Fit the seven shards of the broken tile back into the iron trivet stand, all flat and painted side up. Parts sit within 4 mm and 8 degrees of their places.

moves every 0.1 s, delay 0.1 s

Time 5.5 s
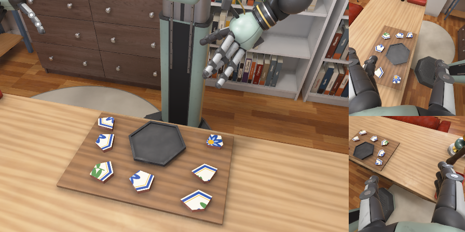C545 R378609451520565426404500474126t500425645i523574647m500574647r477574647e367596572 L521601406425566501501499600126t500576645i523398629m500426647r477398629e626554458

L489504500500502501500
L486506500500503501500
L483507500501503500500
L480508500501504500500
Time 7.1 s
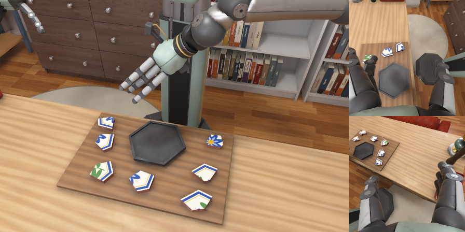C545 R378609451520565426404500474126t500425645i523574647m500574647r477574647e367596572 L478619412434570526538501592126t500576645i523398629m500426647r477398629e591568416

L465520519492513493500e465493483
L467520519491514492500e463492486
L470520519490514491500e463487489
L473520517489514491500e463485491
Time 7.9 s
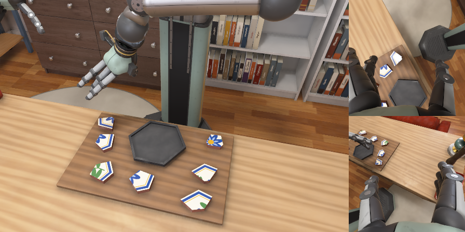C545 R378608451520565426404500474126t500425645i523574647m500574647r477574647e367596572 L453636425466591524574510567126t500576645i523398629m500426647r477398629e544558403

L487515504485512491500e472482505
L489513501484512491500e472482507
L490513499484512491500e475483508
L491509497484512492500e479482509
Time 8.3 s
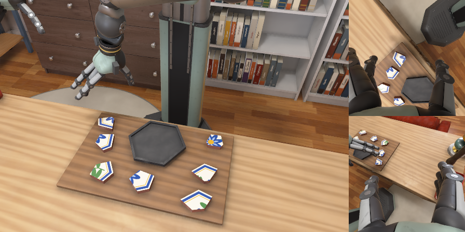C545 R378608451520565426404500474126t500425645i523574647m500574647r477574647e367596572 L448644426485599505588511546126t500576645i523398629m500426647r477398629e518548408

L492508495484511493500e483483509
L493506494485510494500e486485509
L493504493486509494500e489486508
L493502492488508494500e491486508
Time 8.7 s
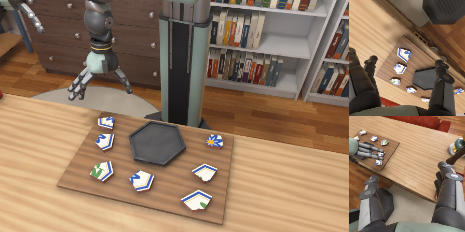C545 R378609451520565426404500474126t500425645i523574647m500574647r477574647e367596572 L445647423494599485595510529126t500576645i523398629m500426647r477398629e503542415

L494501492489507495500e495487506
L495501493489506496500e498490504
L495500494491505497500e501490502
L496499496493504497500
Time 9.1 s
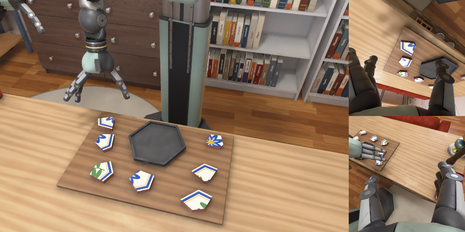C545 R378609451520565426404500474126t500425645i523574647m500574647r477574647e367596572 L443647419499595470598507518126t500576645i523398629m500426647r477398629e495539421

L496499497494503498500
L497500498496502499500
hold
L499501500
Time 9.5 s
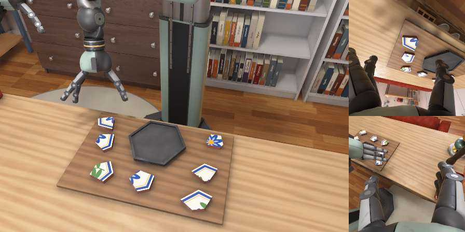C545 R378608451520565426404500474126t500425645i523574647m500574647r477574647e367596572 L442646417500593464599505514126t500576645i523398629m500426647r477398629e492538424

hold
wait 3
L498501501
L497502502
hold
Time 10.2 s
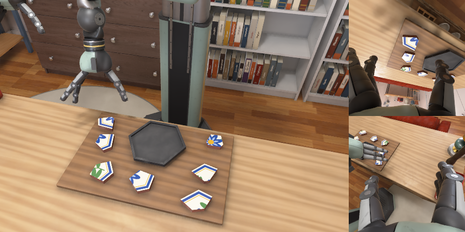C545 R378608451520565426404500474126t500425645i523574647m500574647r477574647e367596572 L442646417500593463599505514126t500576645i523398629m500426647r477398629e492538424

hold
hold
L499502500t500497500m500503500
L499504499t500493500m500507500
L499508498t500491500m500509500
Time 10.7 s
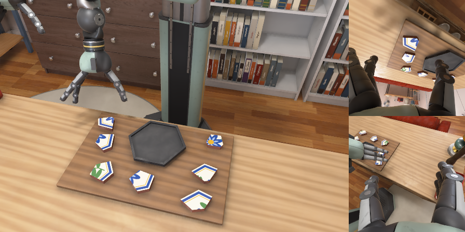C545 R378608451520565426404500474126t500425645i523574647m500574647r477574647e367596572 L442647417500593463599505514125t500572645i523398629m500430647r477398629e492539424

L499512497t500490500m500510500
L500514496t500491500m500510500
L500515496t500492500m500511500
L500515496t500493500m500511500
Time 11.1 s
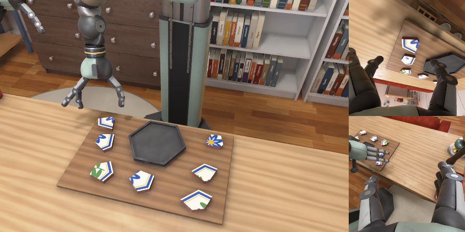C545 R378608451520565426404500474126t500425645i523574647m500574647r477574647e367596572 L442652415500593463599505514101t500561646i523398629m500443647r477398629e491543423

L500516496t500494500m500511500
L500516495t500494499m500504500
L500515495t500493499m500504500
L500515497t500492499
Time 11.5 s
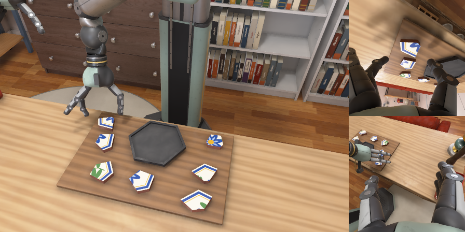C545 R378608451520565426404500474126t500425645i523574647m500574647r477574647e367596572 L443658413500593463599505514087t500555645i523398629m500451647r477398629e491546422

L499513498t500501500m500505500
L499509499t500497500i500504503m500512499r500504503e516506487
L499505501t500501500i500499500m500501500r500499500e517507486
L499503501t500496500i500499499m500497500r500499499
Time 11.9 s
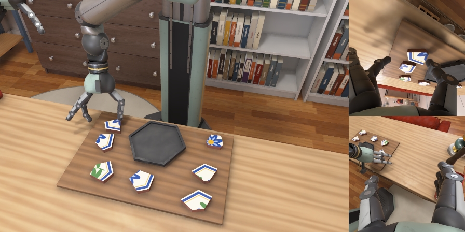C545 R378609451520565426404500474126t500425645i523574647m500574647r477574647e367596572 L443662413500593463599505514075t500552645i523400631m500459646r477400631e491551422

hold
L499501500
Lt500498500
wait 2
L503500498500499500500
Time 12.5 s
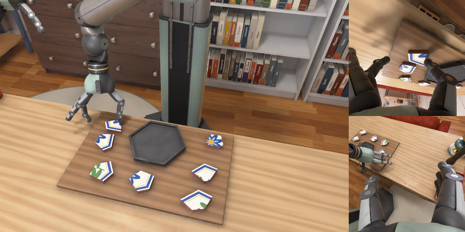C545 R378608451520565426404500474126t500425645i523574647m500574647r477574647e367596572 L443663413500593463599505513077t500549645i523398629m500454647r477398629e492552421

L508500496500497500500
L514500493500495500500
L517500493500494500500
L512500494500495500500
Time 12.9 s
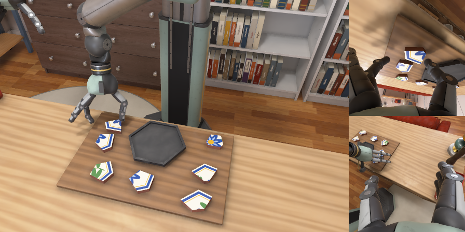C545 R378609451520565426404500473126t500425645i523574647m500574647r477574647e367596572 L448662410502593464598505519077t500548645i523398629m500454647r477398629e496552418

L504501498
hold
hold
hold
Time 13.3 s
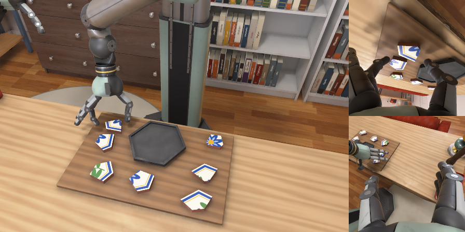C545 R378608451520565426404500473126t500425645i523574647m500574647r477574647e367596572 L450662409503593464597506522077t500548645i523398629m500454647r477398629e497552417

hold
hold
L500506501t500497500m500503500
L500511502t500494500m500507500
L499513502t500491500m500510500
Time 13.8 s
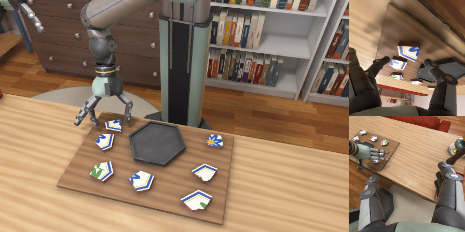C545 R378608451520565426404500474126t500425645i523574647m500574647r477574647e367596572 L451663409503593464597506522076t500548645i523398629m500454647r477398629e497552417

L499513501t500490500m500511500
L499510501t500490500m500512500
L499506500t500490500m500511500
Lt500488500m500505500
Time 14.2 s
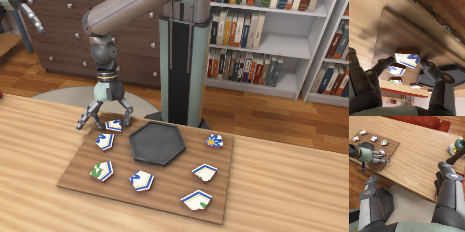C545 R378608451520565426404500474126t500425645i523574647m500574647r477574647e367596572 L451668410503593464597505522053t500539645i523398629m500468647r477398629e496556418

L498503500500500500500t500492500m500501500
Lt500495499i500501501m500507499r500501501
Lt500492498i500505504m500515496r500505504
Lt500487497i500506505m500521494r500506505
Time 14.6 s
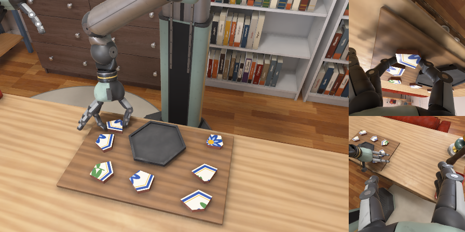C545 R378608451520565426404500473126t500425645i523574647m500574647r477574647e367596572 L451668410504593464597504522047t500536646i523398629m500471647r477398629e496556418

L498502500t500485497i500506505m500518494r500506505
L498498500t500484497i500506505m500517495r500506505
L498492500i500507505r500507505
L500483500i500507504m500518495r500507504e517481490
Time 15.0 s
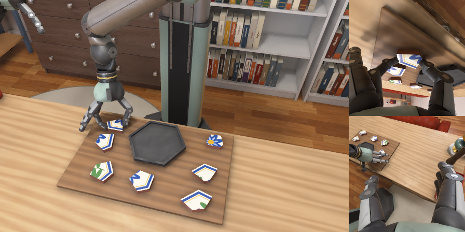C545 R378609451520565426404500474126t500425645i523574647m500574647r477574647e367596572 L451667410504593464597505522044t500536645i523405635m500475646r477405635e496556418

L502478498i500507504m500519494r500507504
L509483489i500507504r500507504
L519491479i500507504r500507504
L530497466i500507504r500507504
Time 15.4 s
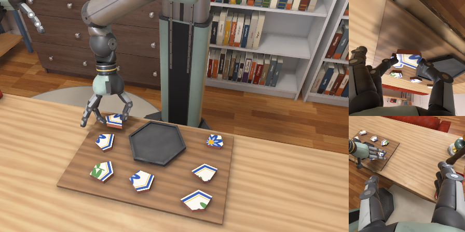C545 R378608451521564426404500473126t500425645i523574647m500574647r477574647e367596572 L454659406503593464597505522044t500535645i523414641m500474646r477414641e503548414

L537500458i500507503r500507503e557489475
L540500455e562490477
L538500459e562496480
L528504469e554506484
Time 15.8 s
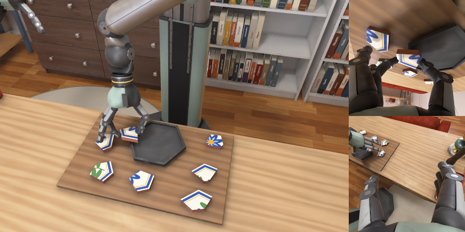C545 R378608451520565426404500473126t500425645i523574647m500574647r477574647e367596572 L470659389503593464597505522044t500535645i523422645m500474646r477422645e521546407

L518508480e541509489
L508508491e528508493
L501507498
hold
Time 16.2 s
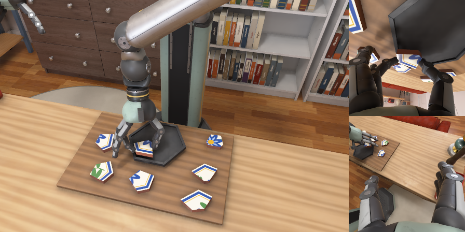C545 R378608451520565426404500474126t500425645i523574647m500574647r477574647e367596572 L478661381503593464597505522044t500535645i523423645m500474646r477422645e528549405

L499502501
hold
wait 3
L499501501
L500502501501501501500
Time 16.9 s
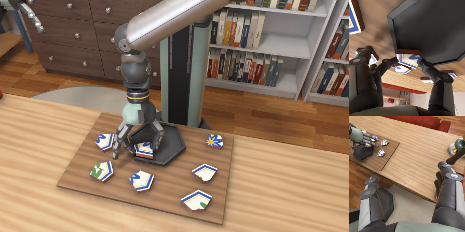C545 R378608451520565426404500474126t500425645i523574647m500574647r477574647e367596572 L478662381503593464597505522044t500535645i523422645m500474646r477422645e527550405

L500503501
L500503501500500501500
L499503501
L499503501499500502500
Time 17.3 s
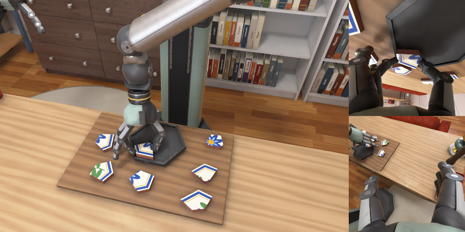C545 R378608451520565426404500474126t500425645i523574647m500574647r477574647e367596572 L478663381502594465598506521044t500535645i523422645m500474646r477422645e529550405

L499503501499500503500
L499502500499500503500
hold
hold
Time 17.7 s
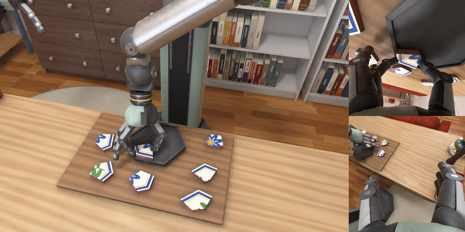C545 R378608451520565426404500474126t500425645i523574647m500574647r477574647e367596572 L478664381498593464597510521044t500535645i523422645m500474646r477422645e531551404

hold
Lt500489498m500514496
L497501500499500500500t500496500m500505499
Lt500501500m500499500
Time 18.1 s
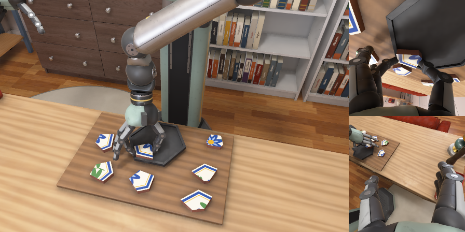C545 R378608451520565426404500474126t500425645i523574647m500574647r477574647e367596572 L478664381498593463597510521044t500535645i523422645m500474646r477422645e531551404

hold
L498500500m500499500
L499499501t500501500m500499500
L499496501t500502500i500498499m500497500r500498499
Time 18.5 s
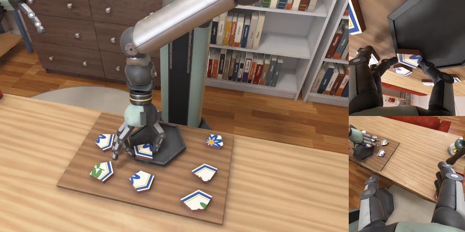C545 R378609451520565426404500474126t500425645i523574647m500574647r477574647e367596572 L477664381498593463597510521048t500538645i523422645m500472647r477422645e531551404

L499493501t500506500i500491496m500491500r500491496
L499489501t500509500i500484491m500487500r500484491
L497487502t500511500i500486492m500486500r500486492
L491490505503503499500t500509500i500488492m500489500r500488492
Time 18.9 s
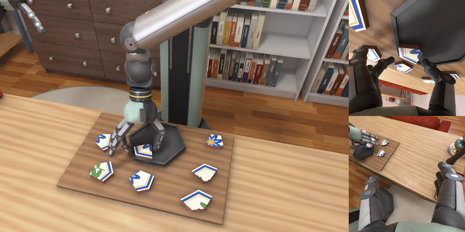C545 R378608451520565426404500474126t500425645i523574647m500574647r477574647e367596572 L477660381498593463597511521063t500544645i523411639m500463647r477411639e531549404

L482496508506506499500t500505500i500491493m500493500r500491493
L467499512511510498500t500502500i500492494r500492494e497497501
L456501516515514497500t500499500
L449501518517516495500i500496497r500496497
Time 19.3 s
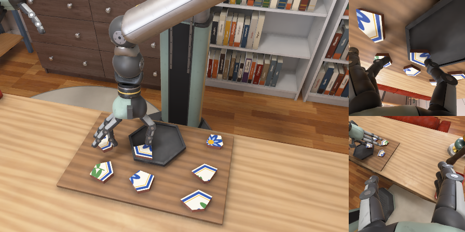C545 R378608451520565426404500474126t500425645i523574647m500574647r477574647e367596572 L467658385496597475599507511078t500550645i523400631m500454647r477400631e527548405

L451502519517515495500
L460505516514512496500
L473509510509508497500
L486510505505504498500
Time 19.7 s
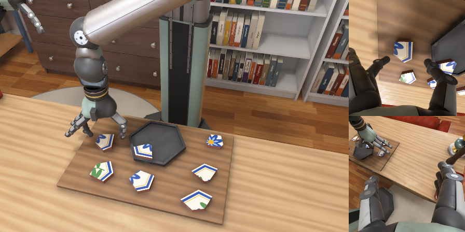C545 R378609451520565426404500474126t500425645i523574647m500574647r477574647e367596572 L448660392499600497600500491077t500549645i523397629m500454647r477397629e509552411

L494508502
hold
hold
hold
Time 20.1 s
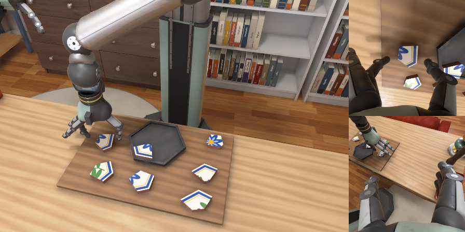C545 R378608451520565426404500473126t500425645i523574647m500574647r477574647e367596572 L446662393500600500599500489077t500549645i523397629m500454647r477397629e504555413

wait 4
L500501500
hold
L499501500
hold
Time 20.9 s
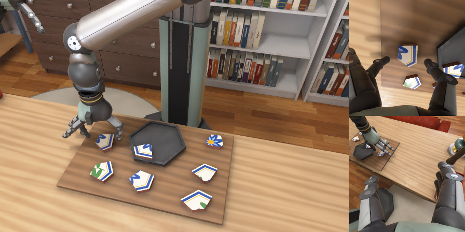C545 R378608451520565426404500474126t500425645i523574647m500574647r477574647e367596572 L446662392500600500599500489077t500549645i523397629m500454647r477397629e504555413

hold
L499506501500501500500t500499500m500501500
L500511502t500495500m500505500e514501492
L500513502500501500500t500492500m500508500
L500512501t500489500m500511500
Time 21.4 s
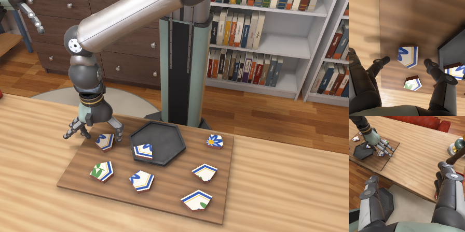C545 R378608451520565426404500473126t500425645i523574647m500574647r477574647e367596572 L446665393500600500599500488073t500547645i523397629m500456647r477397629e503557413

L499510500m500511500
L499506500t500491500m500512500
Lt500490500m500505500
Lt500493500m500505500
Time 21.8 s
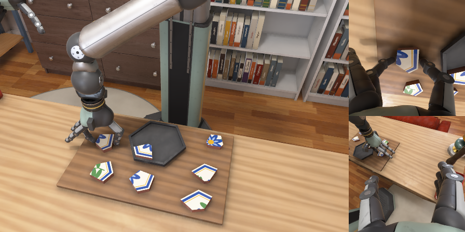C545 R378609451520565426404500474126t500425645i523574647m500574647r477574647e367596572 L446668393500600501599500488050t500536645i523397629m500469647r477397629e503558413

L499501501t500499499m500502499
Lt500496498i500502502m500511497r500502502
Lt500491497i500505504m500519495r500505504
L499500500t500487497i500506505m500521494r500506505
L499496500i500506505r500506505
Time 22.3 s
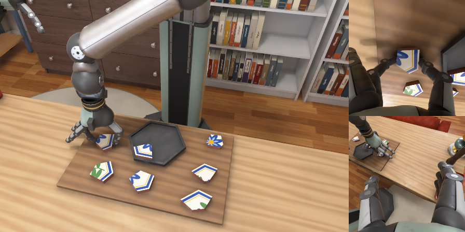C545 R378609451520565426404500474126t500425645i523574647m500574647r477574647e367596572 L446668393500600500599500488045t500534645i523399631m500471646r477399631e503558413

L499491500t500486497i500506505r500506505
L499484500i500506505r500506505
L500478500499502500500i500507505r500507505
L502482500500508500500
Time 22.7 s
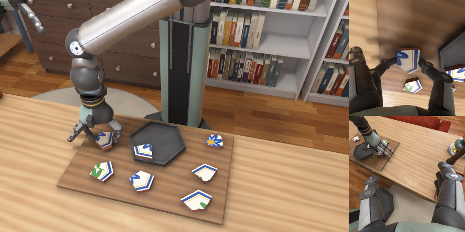C545 R378608451520565426404500474126t500425645i523574647m500574647r477574647e367596572 L447664393500600500599500488044t500534645i523406636m500472646r477406636e504556413

L505490501500516499500
L508497501500525499500i500503502r500503502e520483492
L509499500500531500500
L510500500500533500500
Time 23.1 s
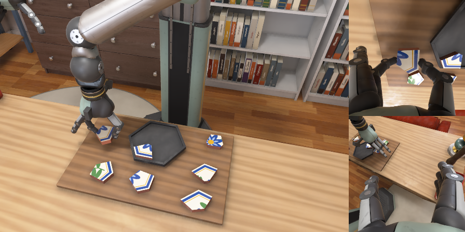C545 R378609451520565426404500473126t500425645i523574647m500574647r477574647e367596572 L449659393500600500594500465044t500534645i523411640m500472646r477411640e506550412

L511501500500534500500e526493489
L511501500500535500500e526495489
L512501501500535500500e526497489
L511500500499535500500e526495490
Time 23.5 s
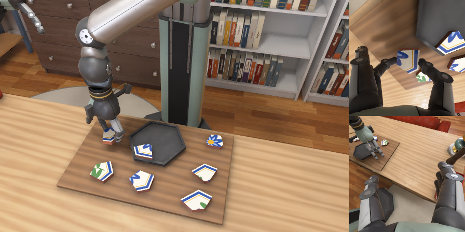C545 R378608451520565426404500473126t500425645i523574647m500574647r477574647e367596572 L455659393500600500559500419044t500534645i523413641m500472646r477413641e511546410

L511500501499535500500e526498490
L511500500499535500500e527498490
L511500500500535500500e528499490
L512501500500535500500e526495492
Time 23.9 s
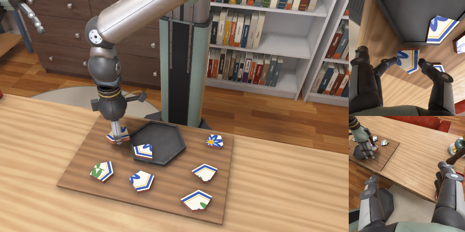C545 R378608451520565426404500473126t500425645i523574647m500574647r477574647e367596572 L459659393500600499518499402044t500534645i523413641m500472646r477413641e515545409

L511501501499535500500e527496492
L511500501499535500500e527498492
L511500501500535500500e528499492
L511500499500535500500e530499492
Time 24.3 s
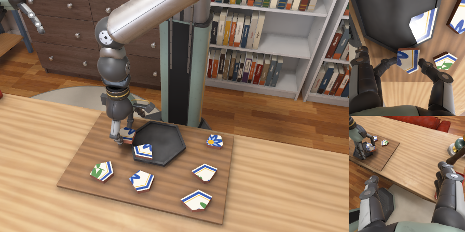C545 R378608451520565426404500473126t500425645i523574647m500574647r477574647e367596572 L464659393499600499465499406044t500534645i523413641m500472646r477413641e520544407

L511500500500535500500
L511500500499535500500e528496494
L511500501499535500500e528498494
L511501501500534500500e527497495
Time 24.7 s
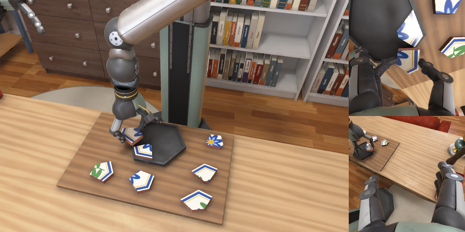C545 R378608451520565426404500473126t500425645i523574647m500574647r477574647e367596572 L470659393499600499423498436044t500534645i523413641m500472646r477413641e525543406

L510501501500532500500e527500495
L507501500500524500500e526502495
L504502500500515500500
L501503501500507500500
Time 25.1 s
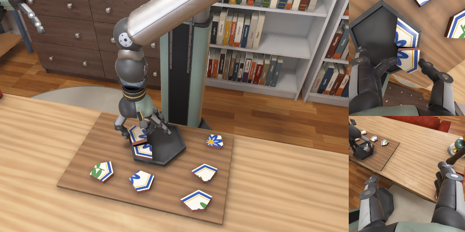C545 R378609451520565426404500474126t500425645i523574647m500574647r477574647e367596572 L474659393498600500403498476044t500534645i523413641m500472646r477413641e530544405

L500503501
hold
L499501500500500500500
hold
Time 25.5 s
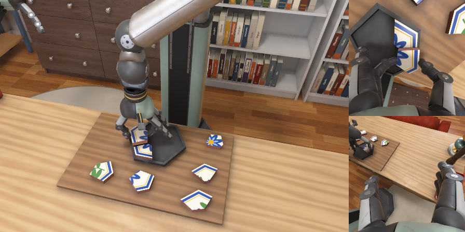C545 R378608451520565426404500474126t500425645i523574647m500574647r477574647e367596572 L475660393498600500402498482044t500534645i523413641m500472646r477413641e530544405

hold
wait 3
L500500502
hold
hold
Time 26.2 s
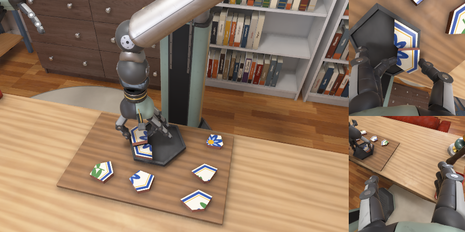C545 R378609451520565426404500474126t500425645i523574647m500574647r477574647e367596572 L475660393498600500402498483044t500534645i523413641m500472646r477413641e530544405

hold
L499501503499500499500
L499501505498501498500
L499502504498501498500
L499504503
